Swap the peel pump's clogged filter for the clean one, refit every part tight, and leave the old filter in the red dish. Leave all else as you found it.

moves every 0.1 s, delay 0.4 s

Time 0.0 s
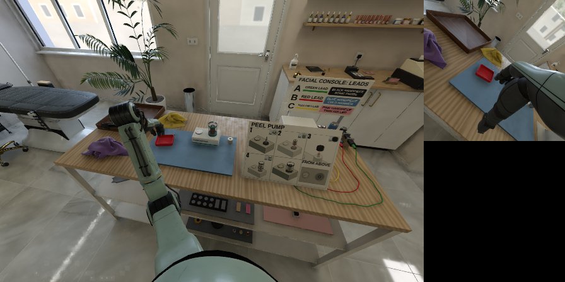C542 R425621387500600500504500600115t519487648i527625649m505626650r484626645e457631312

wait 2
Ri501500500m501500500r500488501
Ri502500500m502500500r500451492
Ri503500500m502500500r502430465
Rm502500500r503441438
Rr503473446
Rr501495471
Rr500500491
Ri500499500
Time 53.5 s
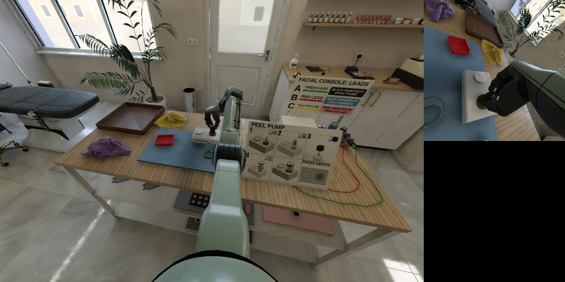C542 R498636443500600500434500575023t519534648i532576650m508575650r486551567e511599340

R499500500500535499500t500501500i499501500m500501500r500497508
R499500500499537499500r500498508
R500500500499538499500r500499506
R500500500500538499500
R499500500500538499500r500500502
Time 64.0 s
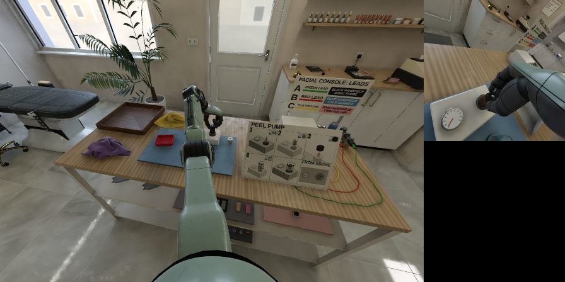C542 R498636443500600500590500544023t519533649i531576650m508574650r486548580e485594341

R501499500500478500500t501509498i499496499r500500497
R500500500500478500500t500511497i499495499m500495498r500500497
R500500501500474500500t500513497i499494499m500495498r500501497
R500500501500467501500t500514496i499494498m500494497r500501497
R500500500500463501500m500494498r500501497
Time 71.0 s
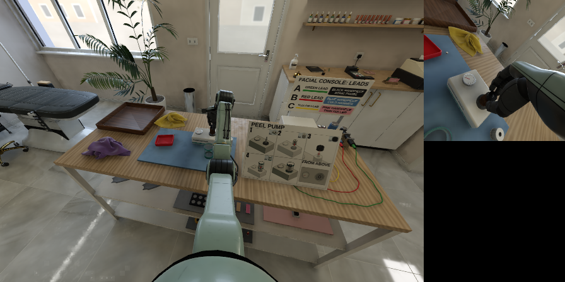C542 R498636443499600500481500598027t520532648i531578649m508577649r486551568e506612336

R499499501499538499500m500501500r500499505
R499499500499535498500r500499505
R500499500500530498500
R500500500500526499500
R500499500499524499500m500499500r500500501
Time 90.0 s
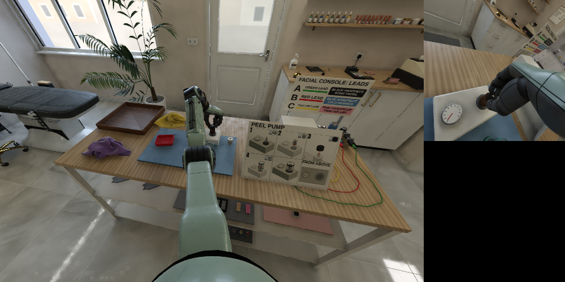C542 R498636443500600500582500557019t519536648i531575650m508574649r486548575e486599340

R500500501500461501500
R501500501500460500500r500501497
R500500500500460501500
R500500500500461501500
R500500501500462501500i499492498r500502499
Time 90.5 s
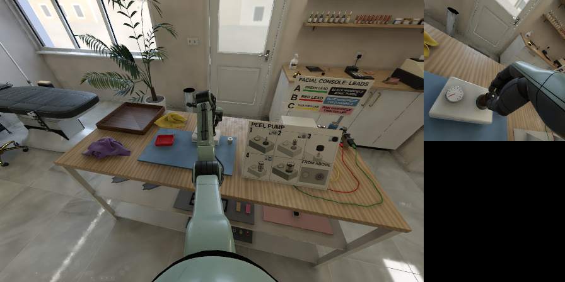C542 R498636443500600500538500592019t519536648i531574650m508574649r486549570e493613335

R500499500500465501500
R500499500500470502500
R500500500500473502500
R500499500500475501500t501513497i498493498m500495498
R500499500500482501500t500506499i499497499m500498499
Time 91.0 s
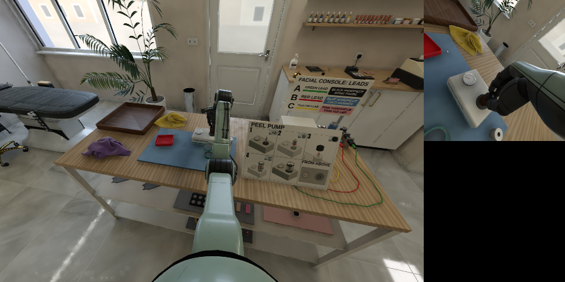C542 R498636443501600500467501594019t519536648i531575650m508574649r486551567e505611336

R499500500500490500500t500499500i501500500m500501500
R499500500500497500500i501501500
R500500500500502500500i500501500m500501500
R500500500500510500500t500500499m500501500
R499500500500518500500t500498500i500502500m500502500
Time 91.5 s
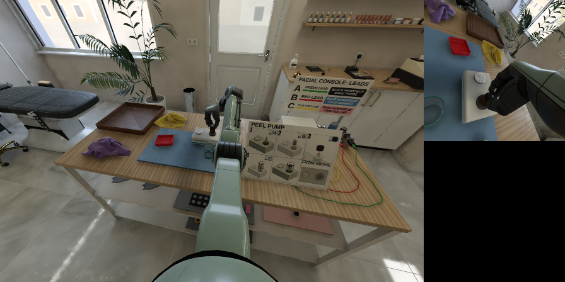C542 R498635443500600500430500571020t519535649i531575650m508574650r486552567e512596341

R500500500500522500500t500496500i500504500m500504500
R500500500500523500500m500503500
R500500499500526500500t500498500i500503500m500503500r500499503
R499500499500532500500t500501500r500499506
R500501500500536499500i499501500r500499506
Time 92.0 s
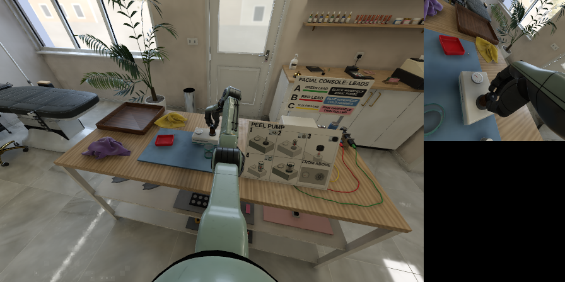C542 R498635443500600500443500582025t519533648i532577650m508577650r486552567e510601339

R499501500500538499500r500499506
R499500500500539499500r500498505
R500500500499539499500m501500500r500498505
R500499501499538499500
R500499501500537499500
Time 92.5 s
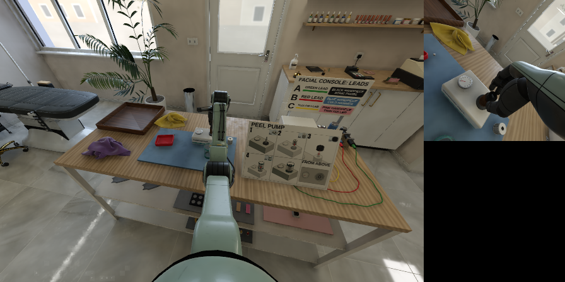C542 R498636443499600500506500600030t519531649i531581650m508580650r486551574e500615334

R499500500500532498500r500500501
R499500500499526498500
R500499500499522499500
R500499500500521499500
R500500500500518499500t500503500i500496500m500497500
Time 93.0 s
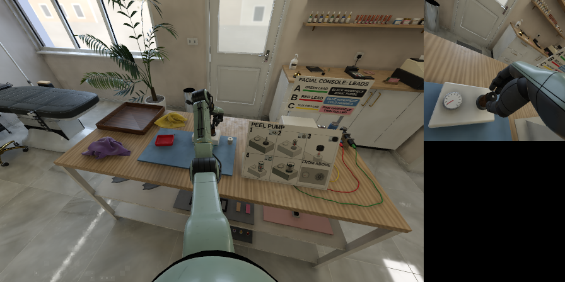C542 R498636443499600501565500576030t519532649i531581650m509580650r486549579e491610336

R500500499500512500500t500505500i500494500m500495500
R500499499500506500500i500494500
Rt500499500i500494500m500495500
Ri500498499m500495500
R500500500t500503499i500497499m500499499
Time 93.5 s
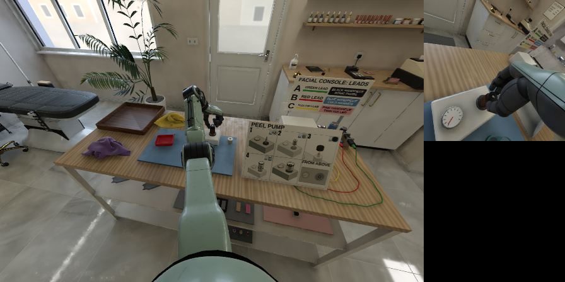C542 R498636443500600500589500546027t519533649i531579650m509579650r486549580e485596341

Rt501511498i499496499m499499499r500500498
R499500500500495500500t501514497i499494499m499497498r500500496
R500500500500487500500i499494498
R501499500500481500500i499492497m500495498r500500497
R501500500500478500500t501512497r500500497
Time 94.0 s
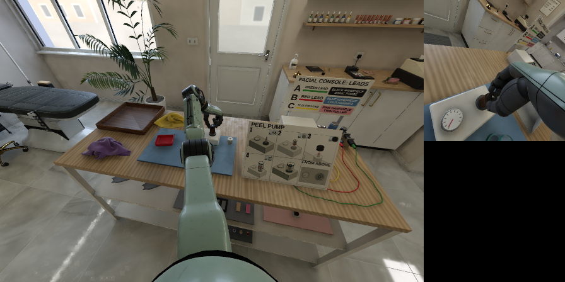C542 R498636443500600500590500543021t519534649i531574650m508575650r486549579e485593342

R500500500500477500500t502514497i499492498m500494498r500500497
R500499500500472501500t502516496i499492498r500501497
R500500500500466501500i499491498r500501497
R500500500500462500500i498491497r500501497
R500500500500461500500r500501497
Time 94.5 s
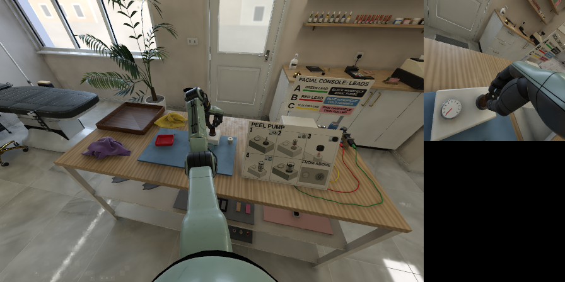C542 R498636443500600500573500568019t519535649i531574650m508574649r486549574e487605338

R500500500500461501500
R500500500500461501500r500501498
R500500500500461501500
R500500500500463502500
R500500500499469502500
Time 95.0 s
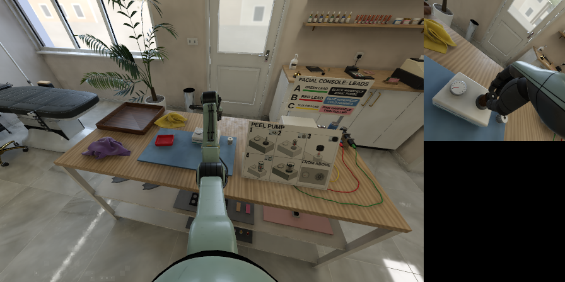C542 R498636443501600500515500599019t519536649i531574650m508574649r486550569e497615334

R500500499499473501500
R500500499500475501500
R500499499500478501500t501509498i499494499m500497499
R500499499500486501500t500502500i500499500m500499500
Rt500499500i500500499m500501500
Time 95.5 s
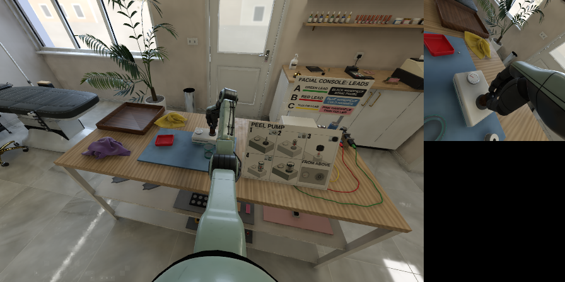C542 R498635443501600500451500587019t519536649i531574650m508574649r486551568e508607337

R500500499500501500500i500500499
R500500499500506500500t500499500i500501500
R499500500500515500500t500499500m500501500
R500500500499522500500t500496500i499504500m500504500
R500500500499524500500t500496500m500505500
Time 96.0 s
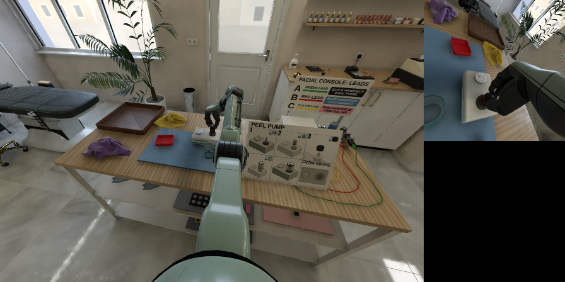C542 R498635443500600500429500571022t519534649i531576650m508575650r486551568e512595341

R500500500500525500500i500503500m500503500r500500501
R499501500500530499500t501500500i500502500r500498505
R499500500500535499500r500499506
R499500500500538499500r500499507
R500500500500539499500t500501500r500499506
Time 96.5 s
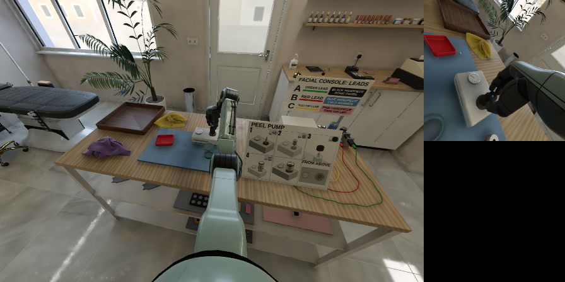C542 R498635443499600500457500590030t519531649i530580650m508580650r486551568e509606338

R500500500500538499500i500499500m500501500r500499505
R500499500500538499500r500499503
R499499500499538499500r500500502
R499500500499534499500
R500499501500527498500
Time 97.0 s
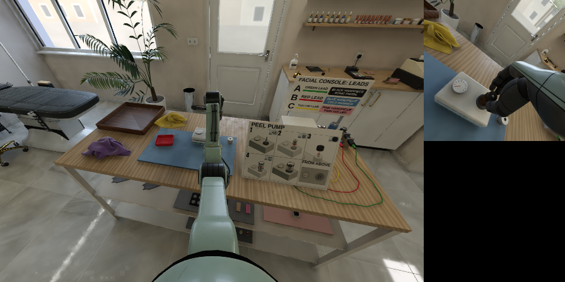C542 R498636443499600500524500597030t520531649i530581650m508580650r486549577e499615334

R500500501500523498500
R500500500499521499500
R499499500499520500500t500503500i500497500m500498500
R500499500500514500500t500506500i500494500m500495500
R500499499500507499500m500495500
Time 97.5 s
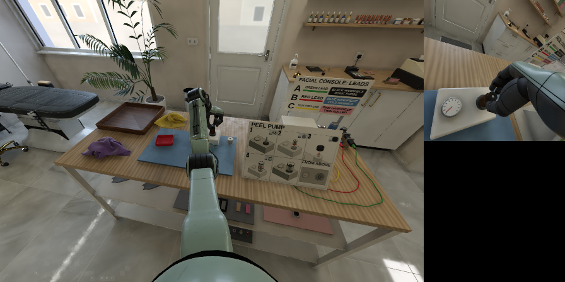C542 R498635443500600501576500565030t520532649i530580650m508581650r486549580e489606338

R500500499500503499500t500500499i500494500m500495500
Ri500499500m500495500
Ri500499499m500495499
Rt500503500i500496499m500499500
R500500500500498500500t501509499i500493499m500498499r500500498
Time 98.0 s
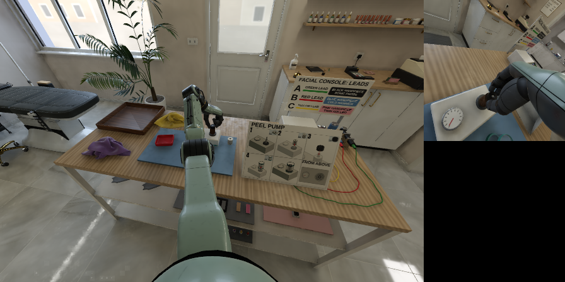C542 R498635443500600500590500543022t520535649i530576651m508576650r486549580e485593342

R500500500500491501500t501513497i499492498m500496498r500500496
R500500500500483501500
R500500500500478500500t501512497i499492498m500495498r500500496
R500500500500478500500t501512497i499491498m500494498r500500497
R500500500500475500500t501514497r500500497
R500500500500468500500t501516496i498490497m500493497r500501497
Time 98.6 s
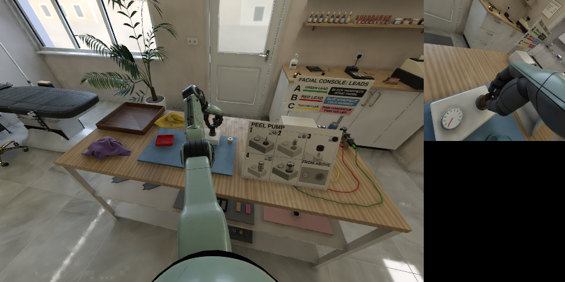C542 R498635443500600500588500548020t520534649i531574651m508574650r486549578e485596341

R500500500500464501500r500501497
R500500499500462501500r500501497
R500500499500461501500r500501497
R500500499500461501500
R500500499500462501500
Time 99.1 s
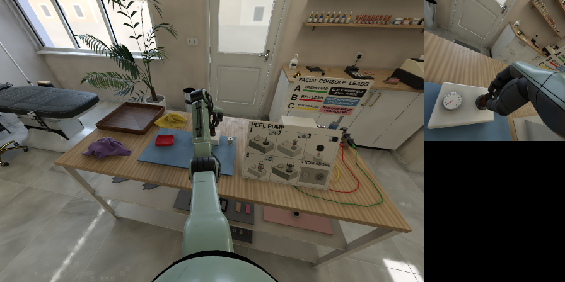C542 R498635443501600500555500583019t519535649i532573651m508573650r486549572e491611336

R500500499500463501500r500501499
R500500499500466501500
R500500499499470501500
R500500499499473501500t503516495
R500500499499476501500t502511497i498493498m500495498
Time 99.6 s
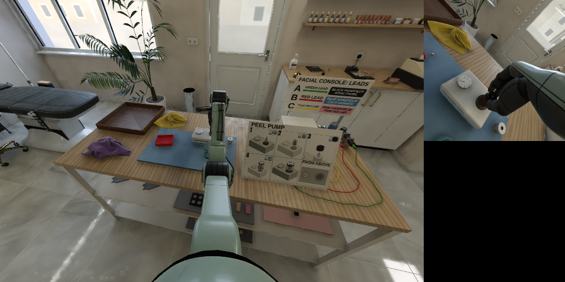C542 R498635443501600500486500599019t519535649i532573651m508573650r486551568e503613335

R501500499500484501500t501503499i500498499m500499499
R501500499500493500500t499500500i500501500m500501500
R500500499499500500500t499499500
R500500499499505500500m500501500
R500500499500514500500t500499500i500501500
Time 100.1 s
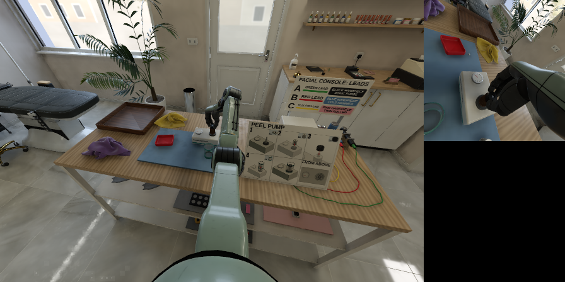C542 R498635443500600500435500576019t519535648i531573651m508573650r486551568e511599340

R500500499500522500500t500497500i500503500m500503500
R500500500500525500500t500495500i499507499m500506500r500498504
R500500500500527500500t500497500m500506499r500499506
R499500500500531500500t501500500i499503499m500503500r500499506
R499500500500536499500r500499507
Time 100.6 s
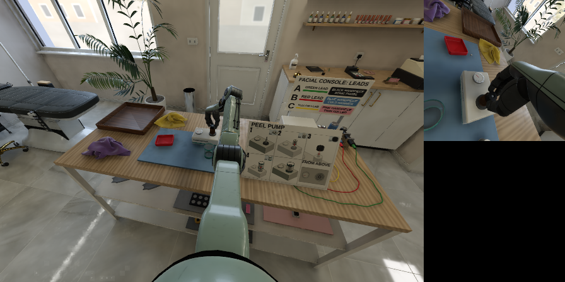C542 R498635443500600500438500579023t519534649i532576651m508576650r486551568e511601340

R499500500499538499500i500499500m500499500r500499506
R499500500499538499500t500501500m500499500r500499504
R500500501500538499500
R500499500500538499500r500500501
R499499500500538499500r500500501
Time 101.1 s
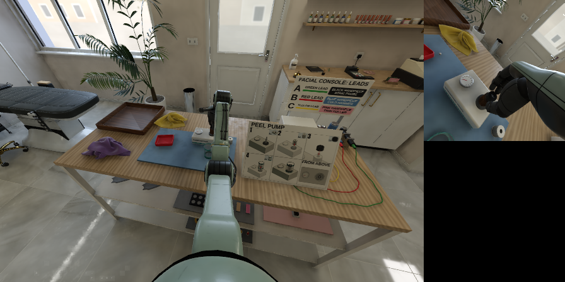C542 R498635443499600500490500600032t519531649i531582650m508582650r486549575e503614335

R499499500500534499500
R499499500499527498500
R500499500499523499500
R500499500499522499500
R499500500500518499500t500502500i500497500m500497500
